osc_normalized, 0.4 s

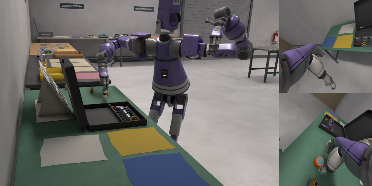R 231 -367 65, 0 0 -100, 81 59 -1, 58, tips 15 10 124, 24 83 125, 6 84 125, -10 40 66. L 351 364 383, 0 0 -100, -100 0 0, 96, tips 15 12 123, 21 -106 124, 4 -106 125, -13 -107 122. Base. Camera 1854 599 556, -88 -38 -27, -41 91 3

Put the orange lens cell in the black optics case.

[-0.002, 0.006, -0.077, 0.006, -0.013, 0.000, -0.23, 0.000, 0.000, 0.000, 0.000, 0.000, 0.000, 0.000, 0.000, 0.000, 0.000, 0.000, 0.000, 0.000, 0.000, 0.000, 0.000, 0.000, 0.000, -1.00, 0.000, 0.000, 0.000, 0.000, 0.000, 0.000, 0.000, 0.000, 0.000, 0.000, 0.000, 0.000, 0.000, 0.000, 0.000]
